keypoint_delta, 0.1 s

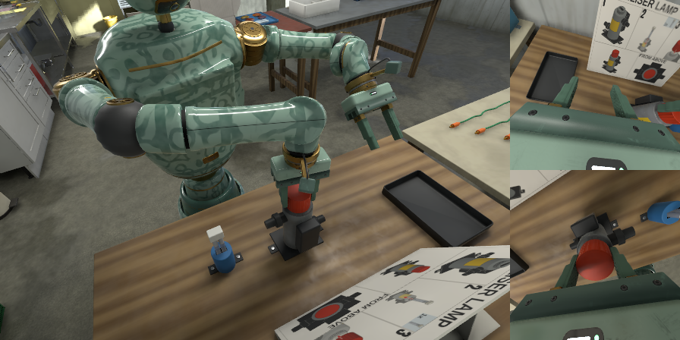R 60 460 375, 0 100 0, -97 -1 -22, 55. L 270 388 476, 33 65 -69, -91 1 -43, 60. Base. Camera 637, -6 70 72, 100 8 0

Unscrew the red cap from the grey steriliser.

R500501502477500521520499476 L500500500 B500500500
